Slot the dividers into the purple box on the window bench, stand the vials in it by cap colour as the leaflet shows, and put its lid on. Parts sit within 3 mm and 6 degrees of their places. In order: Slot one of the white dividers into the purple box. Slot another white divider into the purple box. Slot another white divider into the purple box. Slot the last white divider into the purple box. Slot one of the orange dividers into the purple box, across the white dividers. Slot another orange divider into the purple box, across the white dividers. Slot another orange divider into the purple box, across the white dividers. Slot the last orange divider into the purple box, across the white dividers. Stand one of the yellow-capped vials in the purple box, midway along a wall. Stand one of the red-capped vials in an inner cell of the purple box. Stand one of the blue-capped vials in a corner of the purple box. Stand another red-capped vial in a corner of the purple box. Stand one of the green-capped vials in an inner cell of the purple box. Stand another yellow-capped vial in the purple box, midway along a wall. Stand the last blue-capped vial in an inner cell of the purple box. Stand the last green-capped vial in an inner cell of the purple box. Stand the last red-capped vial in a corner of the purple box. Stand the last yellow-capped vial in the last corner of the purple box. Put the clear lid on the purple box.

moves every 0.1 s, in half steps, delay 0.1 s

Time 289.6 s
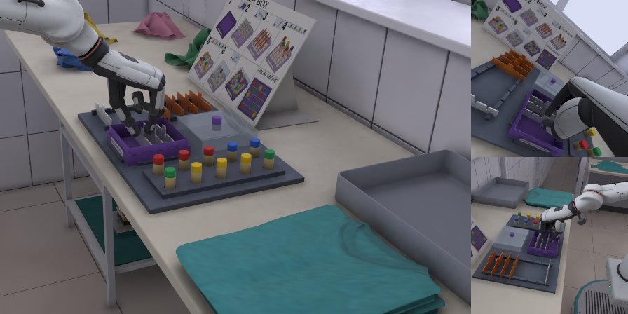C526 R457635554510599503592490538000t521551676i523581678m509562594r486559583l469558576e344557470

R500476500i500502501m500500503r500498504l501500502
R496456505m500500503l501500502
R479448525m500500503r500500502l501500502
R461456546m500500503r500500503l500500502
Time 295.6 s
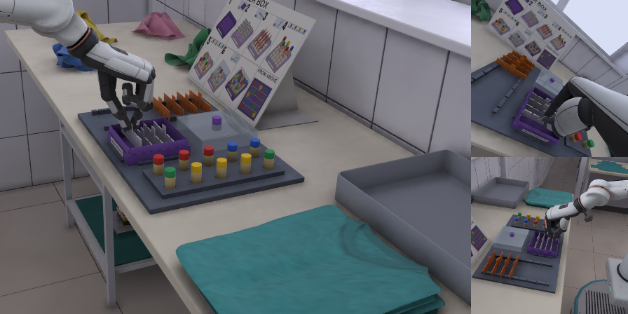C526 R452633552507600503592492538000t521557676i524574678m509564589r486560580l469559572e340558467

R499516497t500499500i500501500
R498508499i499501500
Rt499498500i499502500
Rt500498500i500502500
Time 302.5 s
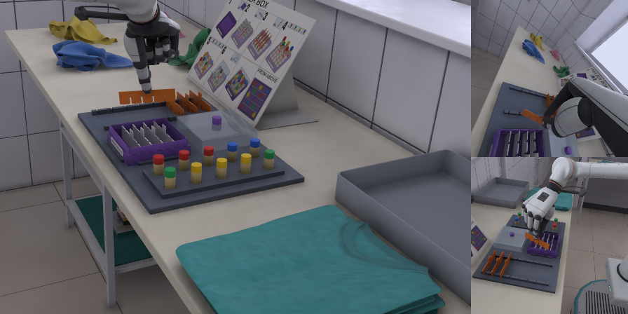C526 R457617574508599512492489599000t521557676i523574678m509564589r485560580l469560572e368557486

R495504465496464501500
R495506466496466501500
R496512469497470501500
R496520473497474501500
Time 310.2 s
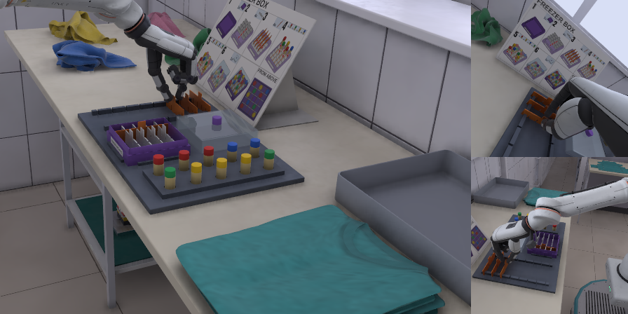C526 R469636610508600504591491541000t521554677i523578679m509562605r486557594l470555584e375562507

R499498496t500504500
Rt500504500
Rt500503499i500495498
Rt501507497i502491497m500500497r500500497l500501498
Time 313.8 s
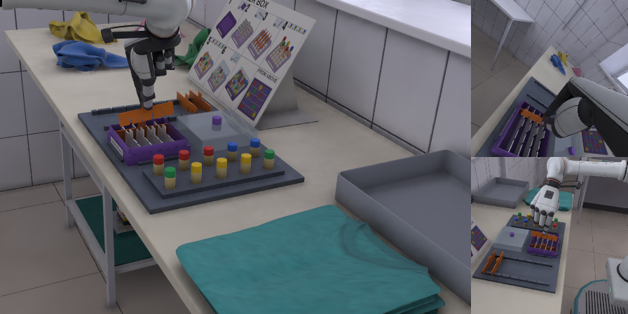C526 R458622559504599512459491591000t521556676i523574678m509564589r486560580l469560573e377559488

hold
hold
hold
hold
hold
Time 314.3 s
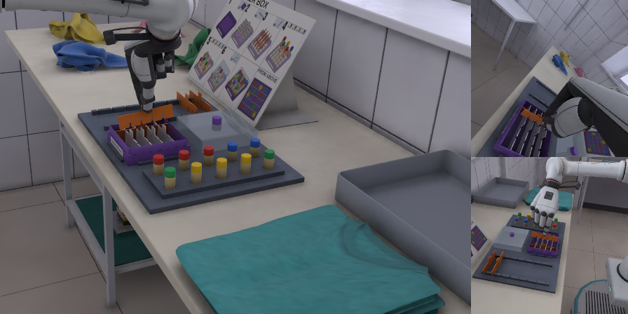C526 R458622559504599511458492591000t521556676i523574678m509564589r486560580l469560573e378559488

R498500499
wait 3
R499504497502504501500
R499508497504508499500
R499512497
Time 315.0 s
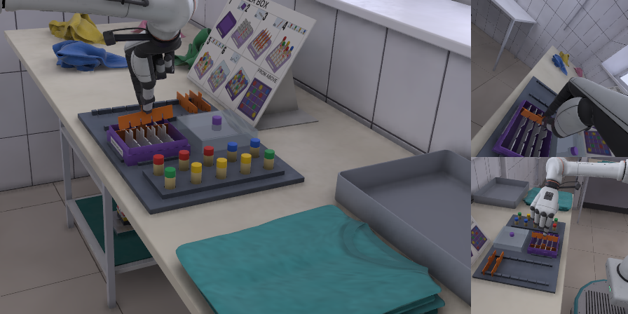C526 R458623559504599511460491591000t521556676i523574678m509564589r486560580l469560573e377559488

R499512497
R499512497
R499510497
R495508496
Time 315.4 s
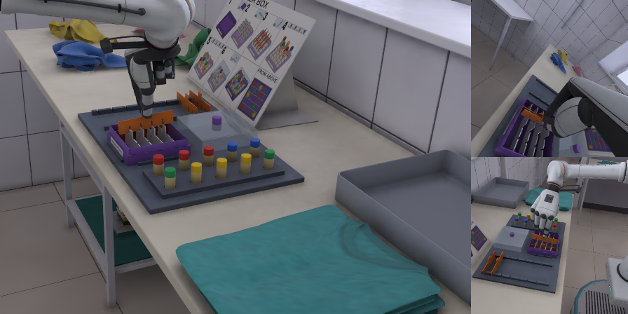C526 R458626559504599512462490592000t521556676i523574678m509564589r486560580l469560573e376558487

R493504496502500501500
R494504498499500502500
R500508500498500506500
R504514501495500509500
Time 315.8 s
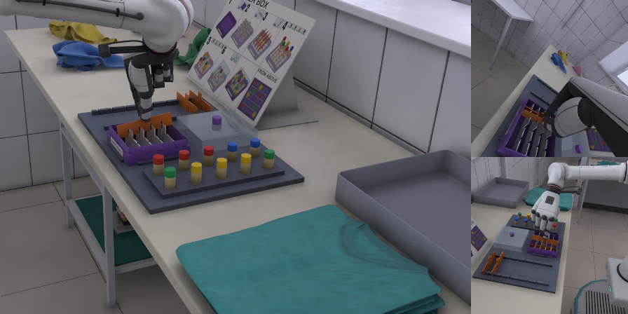C526 R457628558504599513462490592000t521556676i523574678m509564589r486560580l469560573e376558487

R506516502495500509500
R506520502496500507500
R504522501498500506500t502509497i502491497r500501499
R502520501t501503499i501497499
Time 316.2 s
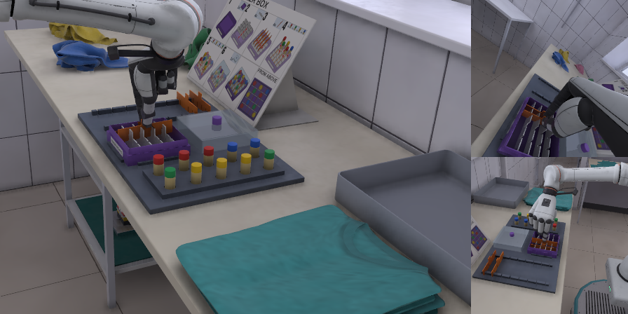C526 R459632559497600509462491592000t521556676i523574678m509564589r486560580l469560573e382560489

R499516497t500499500i500501500r500499500
R499508497i499501500r500499500
Rt499498500i499502500
Rt500498500i500502500
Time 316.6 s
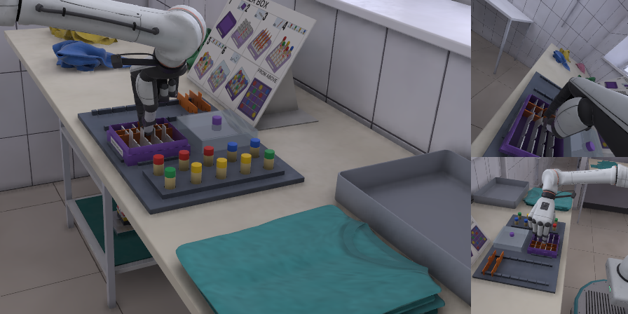C526 R459635559496600509462490592000t521555676i523576679m509564589r486560580l469560572e382560489

Rt500494500i499507500m500499502r500500502l500499502
Rm500501505r500499505l500500504
Rt500497500m500500507l500498505
Rm500496508r500498509l501497508
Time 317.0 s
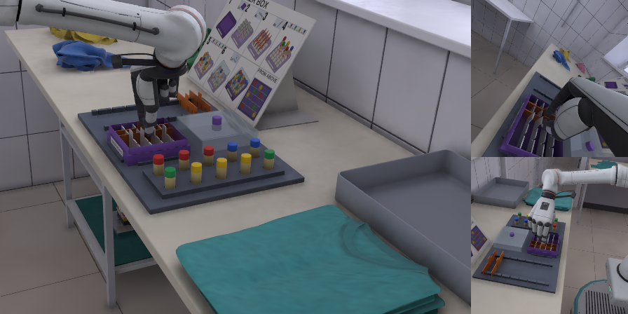C526 R459635559497600509462490592003t521549676i522582679m509564593r486559583l468559575e382560489

Rt500501500m499498509
Rr500499506l501499503
Ri500501499m500502505r500500503l501500502
R498494499m500500503r500500503l501500502
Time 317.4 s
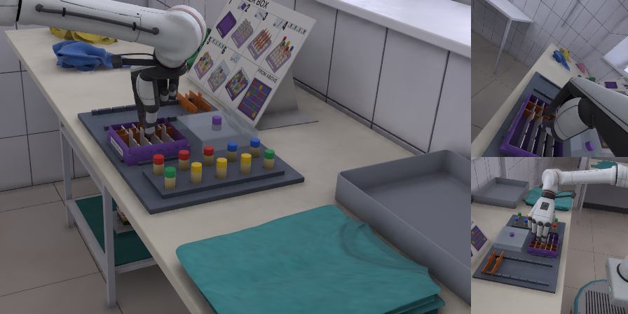C526 R459635559497600509462490592001t521550676i522582679m509562602r486557591l469556582e382560489

R498476499
R499456504499504502500m500499501l500499502
R502448518499514502500i500501501l500499501
R508456532500526500500
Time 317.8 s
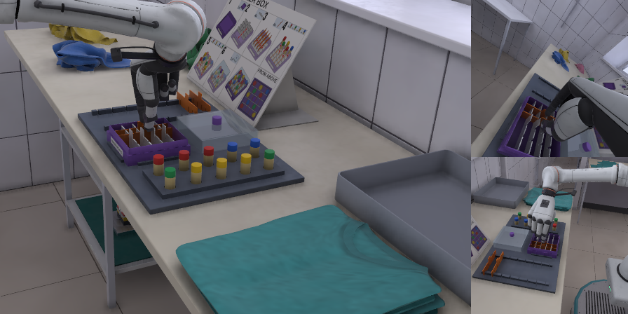C526 R459629560496600509465490593001t521550676i523583677m509562605r486557594l470556584e381560489

R512474540500532500500
R513490542501536498500
R514498545501536498500
R513498542501536498500
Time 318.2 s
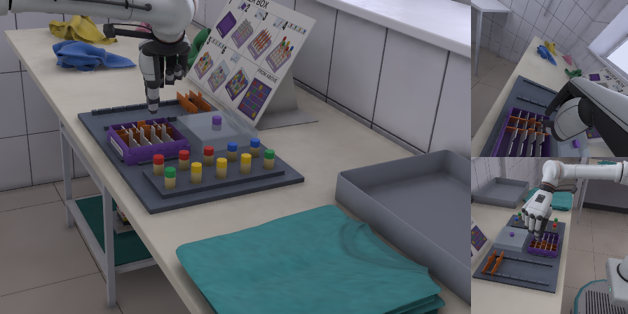C526 R462625569497600508488491599002t521550676i523584678m509562605r486557594l470555585e378559490

R513500542501536496500
R513500542501538496500
R513500542503538497500
R513498542503536497500
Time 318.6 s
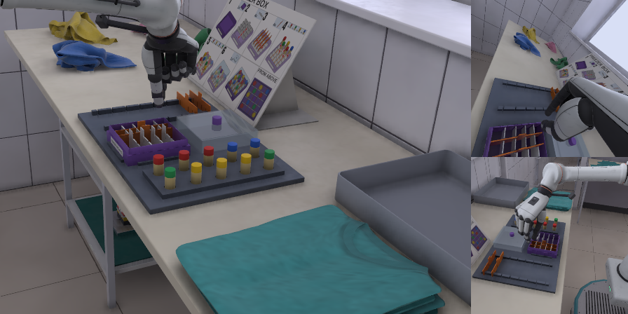C526 R465625578500600508516492598002t521550676i523584678m509562605r486557594l470555585e375558491

R512498544501536496500
R512498544501536498500
R512498544501536496500
R514500545501536496500
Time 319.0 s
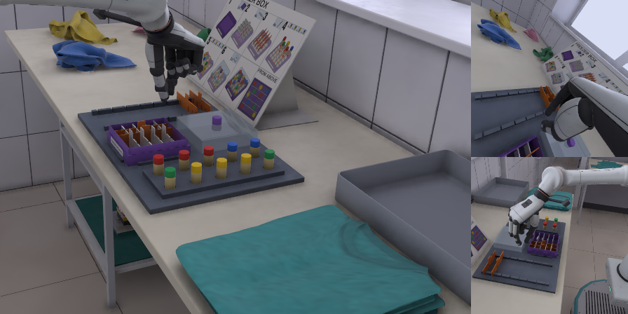C526 R468625587501600508538492592002t521550676i523584678m509562605r486557594l470555585e374558492

R512498544501536496500
R512498544501538498500
R512498544501536498500
R514500545501536496500
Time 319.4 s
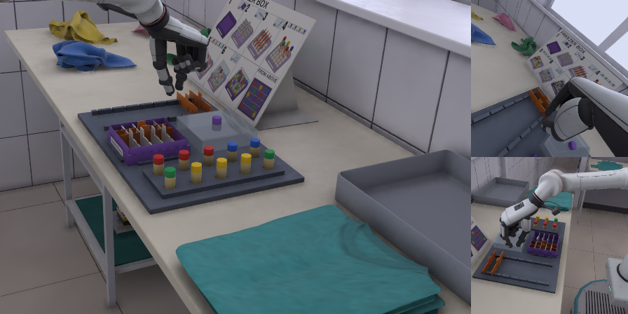C526 R472625598504600507564493576002t521550676i523584678m509562605r486557594l470555585e375560498

R514500545499536496500
R512500544499536497500
R513502542501534498500
R514508539501532498500
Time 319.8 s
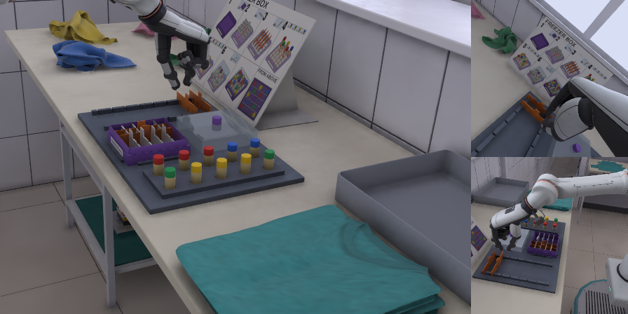C526 R475625608506600505582492556002t521550676i523584678m509562605r486557594l470555585e378563506

R511522531499526497500
R507532523499520497500
R503522510
hold
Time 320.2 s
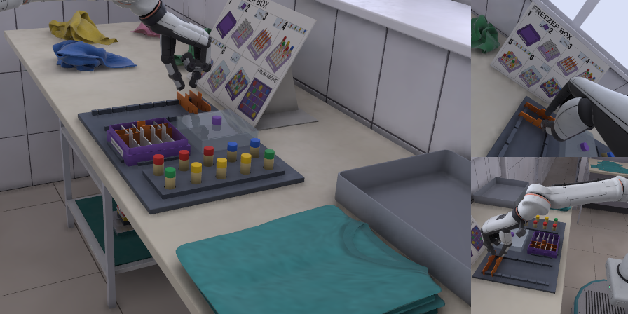C526 R477629614507600504591492542002t521550676i523584678m509562605r486557594l470555585e380566512

R499498496501500498500
hold
hold
hold
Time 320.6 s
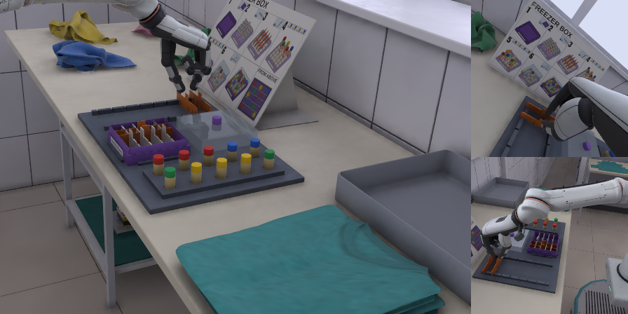C526 R477630614508600504591491541002t521550676i523584678m509562605r486557594l470555585e380566512

hold
R501496498
hold
R499496496
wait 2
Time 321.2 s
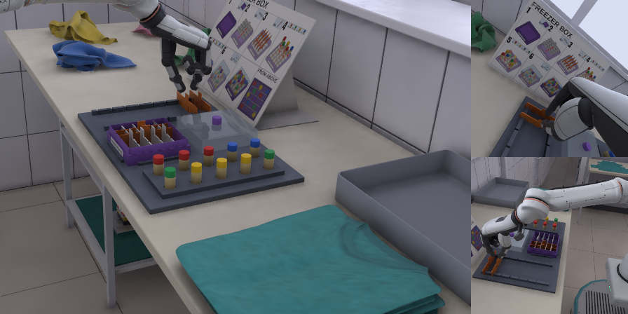C526 R477630614508600504591491541002t521550676i523584678m509562605r486557594l470555585e380566512

hold
R501508498
R501518498
R499524497
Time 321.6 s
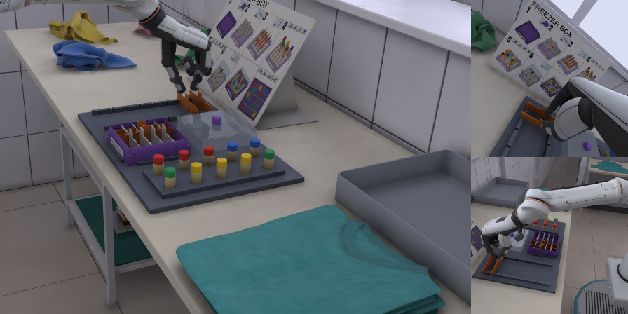C526 R478632614508600504591491541002t521550676i523584678m509562605r486557594l470555585e381566512

R499518497t500502500i500496500
R499512497t500504500i500494500
R499508497t500504500i500494500
Rt500504500i501493500
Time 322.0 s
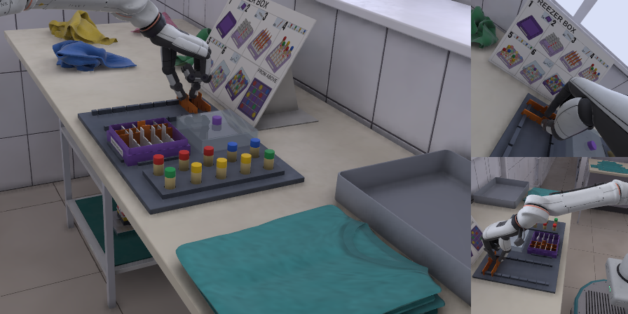C526 R477636614508600504591491541000t521552676i523580679m509562605r486557594l470555585e381566512

Rt500504500
Rt500504500
Rt501501500i501495499
Rt501505498i502491497m500500498r499500498l500500498
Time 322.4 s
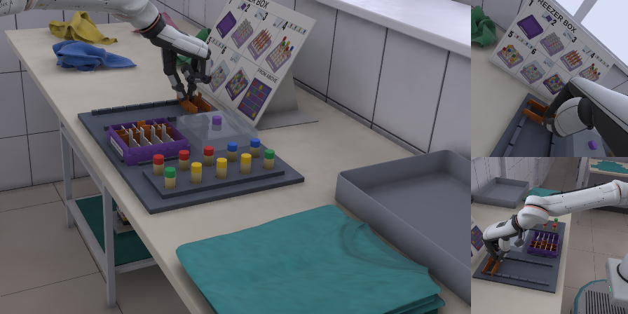C526 R477636614508600504591491541000t521555677i523576679m509562605r486557594l470555585e381566512

Rt501510496i502486495m500499495r500500496l501501496
R499494496t501513495i502487495r500500496
R499478496m500500495r500500496l501501496
R499456497m500500495r500500496l501501497
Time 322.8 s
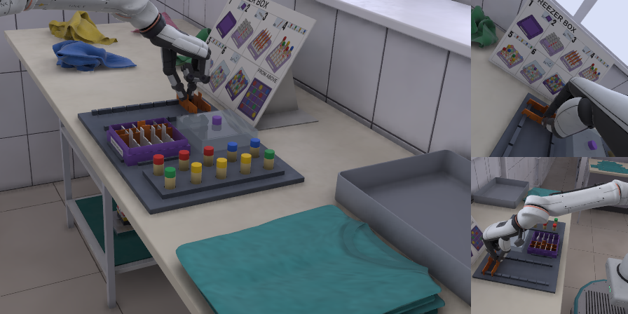C526 R478634614508600504591491541000t522556676i524573678m509561600r486557589l470556580e380566512

R499430497r500500496l501501497
R498420493500496500500m500500496r500501496l500501497
R495432477500486500500m500500496r500501496l500501497
R490458461499474497500
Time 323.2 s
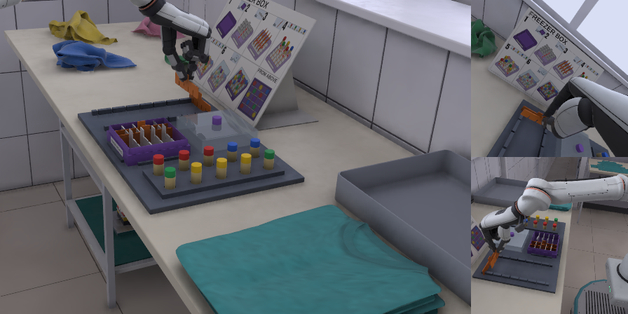C526 R477620612508600504589491545000t521556676i524573678m509561594r486558584l470558576e380565510

R488480449499466497500m500501496r499501496l500501497
R486492447500462500500
R486498447500462500500
R486498447500464500500m500502498r500502498l500501499
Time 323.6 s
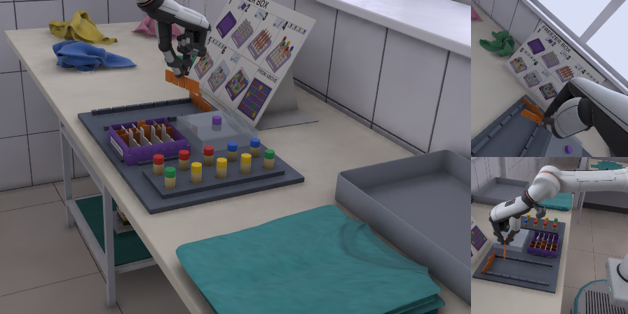C526 R474617602509599505573490567000t521556676i524573678m509562590r486558581l469559573e375560499

R486498447500464500500
R487500445500462500500
R487500445500464500500
R486498447500464500500
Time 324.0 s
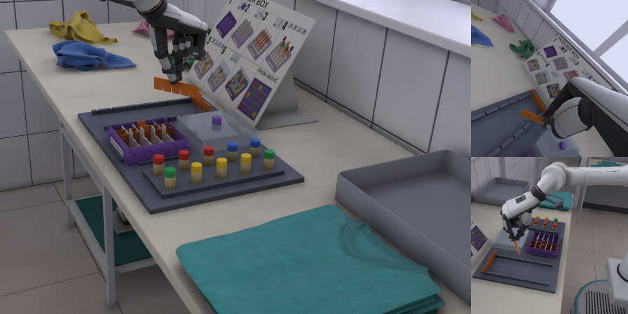C526 R472617591509599507552489585000t521556676i524573678m509564589r486560580l469560573e371558492

R486498449500464500500
R486498449499462502500
R486500449499462502500
R486500447497464501500
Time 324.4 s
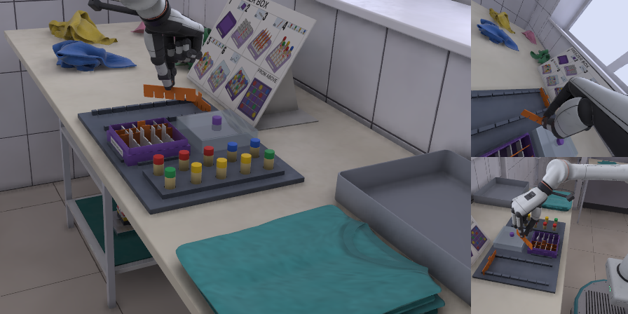C526 R469617582508599509530489595000t521556676i524573678m509564589r486560580l469560573e371557489

R486500447497464501500
R486500449497462501500
R488500449497462501500
R488500447497464501500
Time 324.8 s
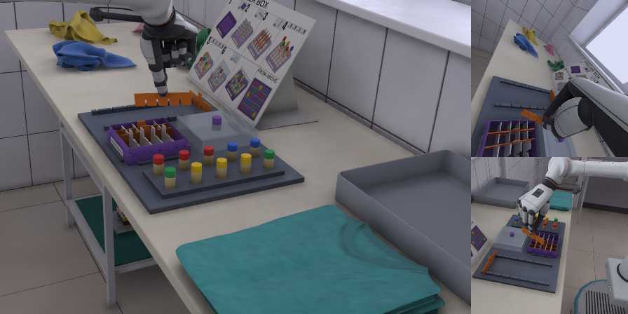C526 R466617570508599511499489599000t521556676i524573678m509564589r486560580l469560573e372558487

R486502447497464501500
R486502449497464501500
R487504451497464501500
R488508454497468503500
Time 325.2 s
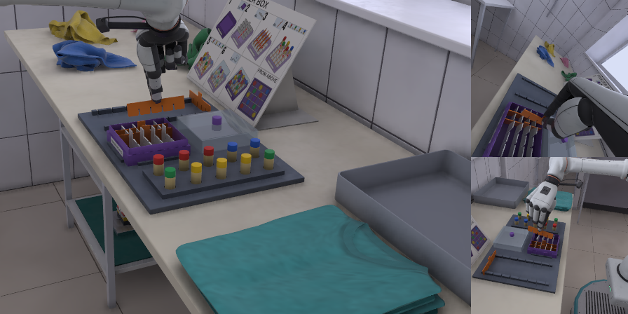C526 R463617559507599513472490596000t521556676i524573678m509564589r486560580l469560573e376558487

R491522463495474502500
R492530474495480502500
R495522484497490503500
R498508493
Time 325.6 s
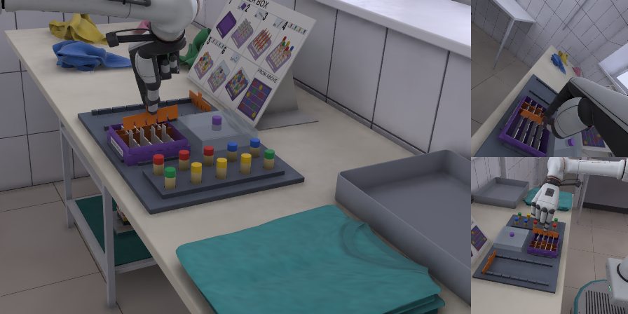C526 R461622553505599512459491591000t521556676i524573678m509564589r486560580l469560573e378559487

hold
hold
hold
hold
R498500499
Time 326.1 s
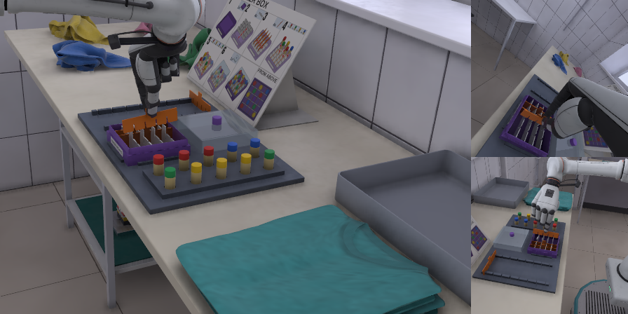C526 R461622553504599511459491591000t521556676i524573678m509564589r486560580l469560573e379559487

hold
hold
Rt503512496i502488496r499501499
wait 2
R498506499502504501500
R497512501506508500500
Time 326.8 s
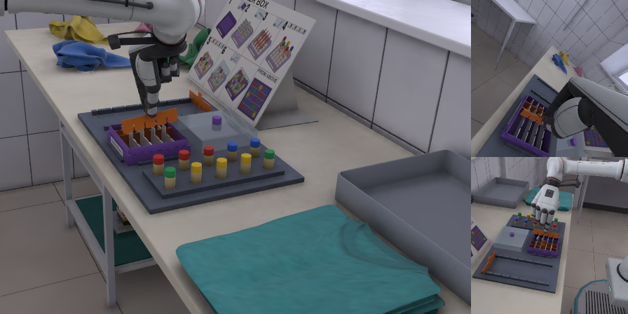C526 R461623553504599511459491591000t522556676i524573678m509564589r485561579l469560573e379559487

R498514499
R498512499
R498512499500502500500
R496512499
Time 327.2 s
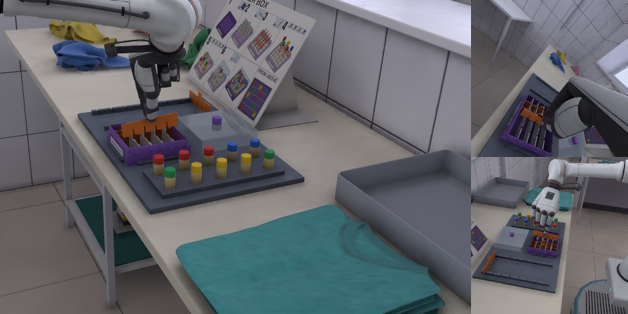C526 R461626554504599514462489592000t522556676i524573678m509564589r485561579l469560573e378559486

R495508496
R493504496
R497504497499500502500
R500508500499500504500
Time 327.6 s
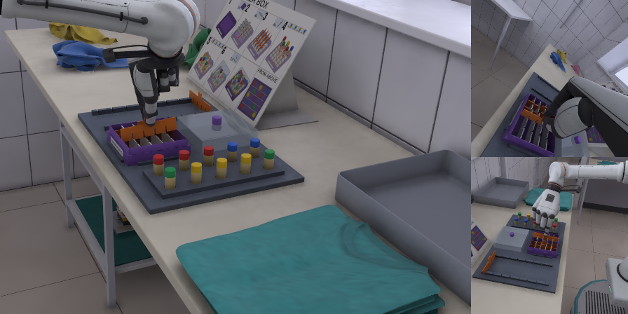C526 R460628553504599514463489592000t522556676i524573678m509564589r485561579l469560573e377558486

R504514501496500507500
R504514501495500509500
R506520502496500507500
R504524501498500506500t501509497i501491497
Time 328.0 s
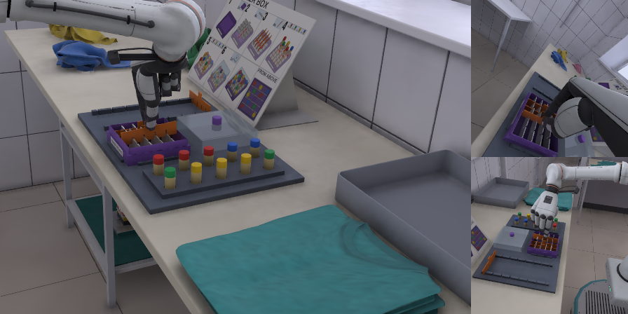C526 R461630554499599511464490593000t522556676i524574678m509564589r485561579l469560573e381560487

R500522500t500503499i500497499
R499514497t500499500i500501500
R499506497500500500500t500499500i500501500
Rt500498500i500502500
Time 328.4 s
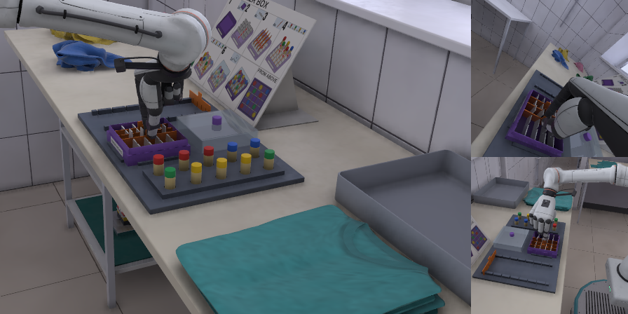C526 R461635554496599510464489593000t521554676i524575679m509564589r485561579l469560573e383561488

Rt501498500i500502500
Rt500494500i499507500m500499502r500499502l500499502
Ri499508499m500500503r501496504l500500504
Rt500497501i499506500m500498510r500497509l500498505
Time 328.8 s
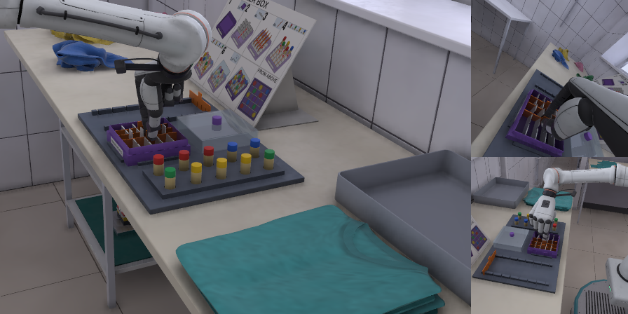C526 R462635554496599510464490593000t522552676i524577678m509564589r485560580l469560573e383561488

Rt500501500i499504500m500499506r500499506l502497508
R498500499t500502500i499504501m500499509r500500504l502496505
R498496499i499504501m500500508r500500503l501499503
R499474502r500500503l500500503
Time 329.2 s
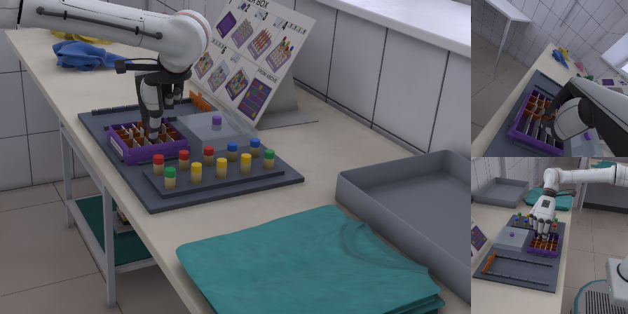C526 R462635554496599510464490593001t521549676i523581677m509562598r486557588l470556581e383561488

R500450506500504500500i499504501r500500503
R506446525500516500500i499504501r500500503
R513460542500528500500i499500500r500500503l501499501
R518478553500536500500i500499500
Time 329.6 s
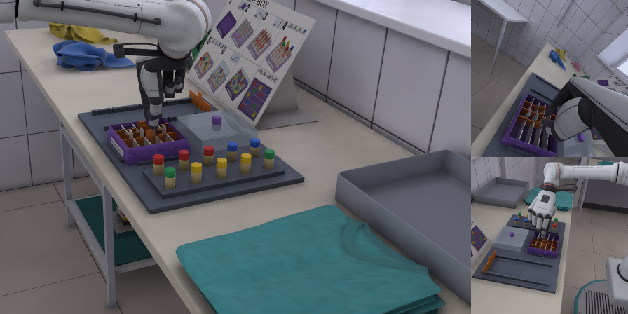C526 R462628556497599510469490594002t521550676i522585679m509562605r486557591l469556584e382560488

R519492555501540498500
R519498555501540498500
R517498556503540499500
R517498555503540497500
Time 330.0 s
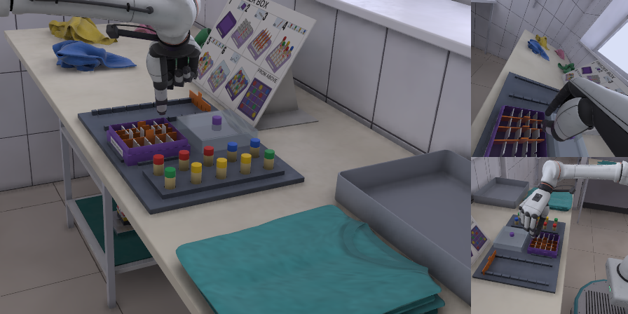C526 R467625570498600509500491600002t521550676i522584679m509562605r486557593l470555584e379559490

R519498555501540496500
R519498557501540496500
R519498555501538496500
R519498555501540496500
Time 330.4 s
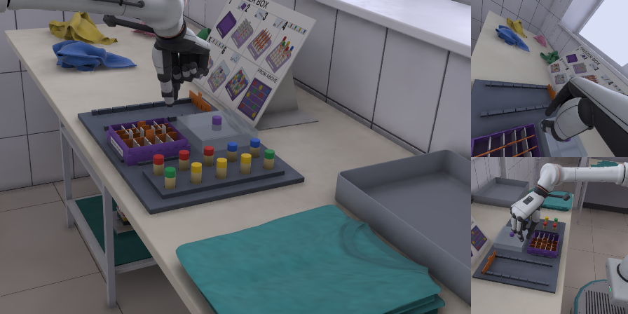C526 R471625581500600509525492596002t521550676i522584679m509562605r486557593l470555584e378559492

R519498555501540496500
R519498557501540496500
R519498557501540496500
R519498557501538496500
